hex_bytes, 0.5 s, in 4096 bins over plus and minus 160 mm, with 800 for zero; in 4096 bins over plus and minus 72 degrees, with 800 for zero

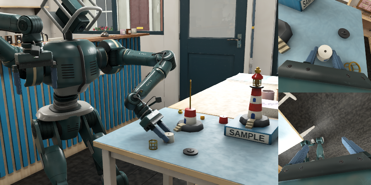R -351 223 1016, 0 100 0, -80 0 -59, 110. L 106 477 1176, 69 64 -34, -44 0 -90, 45. Base. Camera 497, -1 24 97, 100 3 0

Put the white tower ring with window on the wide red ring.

80080080080080080000096D7DF6E18328017D6AE8800800800
